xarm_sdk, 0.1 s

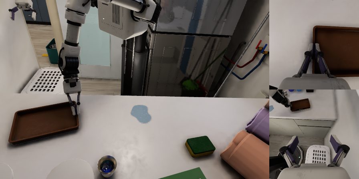R 546 -274 1182, 49 64 -60, 79 -62 -2, 96. L 628 313 944, 33 56 -76, 88 -47 3, 3. Camera 857 804 1475, -62 -49 -62, -66 75 8
right.set_servo_cartesian([545.9, -274.0, 1181.7, -178.0, -53.2, 50.2])
right.set_gripper_position(850)
left.set_servo_cartesian([628.2, 312.6, 944.0, 177.4, -40.1, 63.6])
left.set_gripper_position(29)

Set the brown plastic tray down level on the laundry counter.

right.set_servo_cartesian([546.1, -273.6, 1181.6, -178.1, -53.2, 50.3])
left.set_servo_cartesian([628.7, 312.9, 944.4, 177.1, -40.1, 63.9])
left.set_gripper_position(0)
